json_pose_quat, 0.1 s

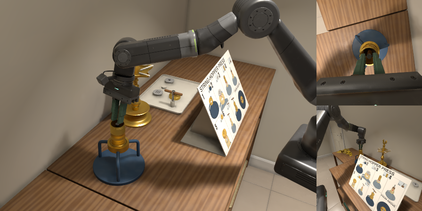R 610 450 1034, -2 24 -97, 100 9 0, 17. Base. Camera 16 980 1596, 53 -66 -54, -76 -65 4
{"arm": {"position": [0.610, 0.450, 1.034], "rotation": [0.091, -0.670, -0.732, -0.082], "gripper": 0.017}, "base": [0.000, 0.000, 0.000]}

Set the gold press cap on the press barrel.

{"arm": {"position": [0.610, 0.450, 1.035]}}
